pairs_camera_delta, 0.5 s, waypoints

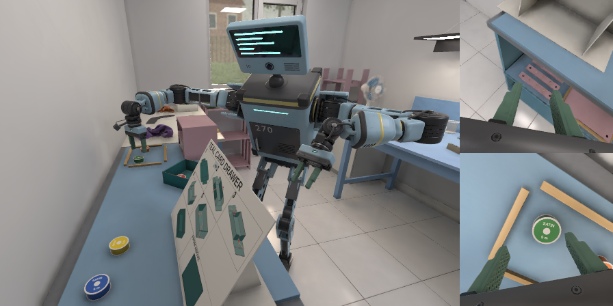R -469 -23 1152, 1 92 39, -85 -20 50, 79. L 234 94 731, -53 83 -17, -67 -29 68, 40. Base. Camera 509, 1 -92 -38

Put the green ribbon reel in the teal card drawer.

R: position x=-14 y=+2 z=+10 rotation rx=-0.2 ry=+2.0 rz=+1.3 | L: position x=+0 y=+0 z=+0 | base forward=+0 left=+0 turn_left=+0.0
